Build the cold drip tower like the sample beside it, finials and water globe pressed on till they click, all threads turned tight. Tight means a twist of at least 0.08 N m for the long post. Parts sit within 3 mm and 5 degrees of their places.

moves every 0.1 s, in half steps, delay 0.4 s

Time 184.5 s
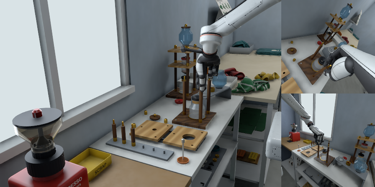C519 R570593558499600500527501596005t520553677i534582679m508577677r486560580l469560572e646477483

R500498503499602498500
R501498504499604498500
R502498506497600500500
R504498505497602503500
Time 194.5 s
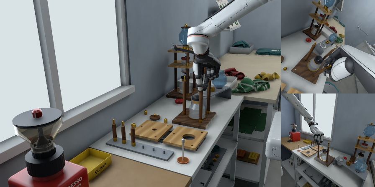C519 R570593558499600501560500580005t521552676i534580679m509577677r485561579l469560572e635479488

R501496504498600501500
R501496504498600501500
R503496503498602501500
R503496503498604504500
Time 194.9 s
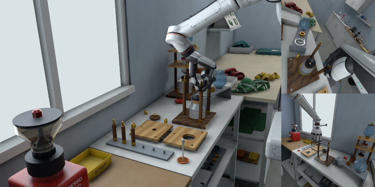C519 R569593558500600501597500523005t521552676i534580679m508577677r485561579l469560572e618487500

R504496502498604504500
R504496502498604504500t511525491
R503494500500586503500
R502494499500548503500t514524491m500489495
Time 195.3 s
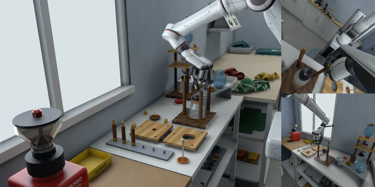C519 R569593559501600501586500449005t520553676i534580679m508577677r485561579l469560572e613494512

hold
Rt512522492i497487495
Rt513524491i496486494m500486494
Rt508515496i497491497m500491497
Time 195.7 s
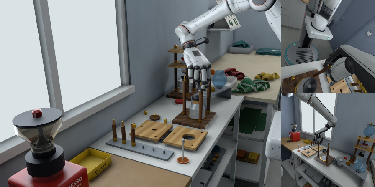C519 R569593560501600500526500404004t515554675i534578678m508581678r485561579l469560572e620493517

R499498498t501503499i499499499m500499499
Rt499499500i500501500m499501500
Rt499499500i500501500m499502500
R502490499t500498500i499501500m500502500
R502470499t500498500i499502500m500503500
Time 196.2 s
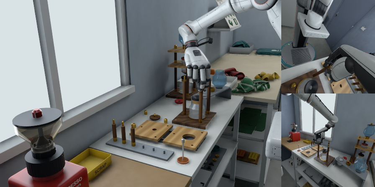C519 R570593560501600500514500401005t518553676i534578678m509582679r485561579l469560572e621492517

R502452499t501493500i500509499m500506500r500498503l501498503
R502440499t502487500i500516498m500511499r500499505l501497504
R496438488500492500500t503483500i500518499m500515499r501495507l501497508
R482438465500472500500t502482501i499517501m501517500r500498508l500499505
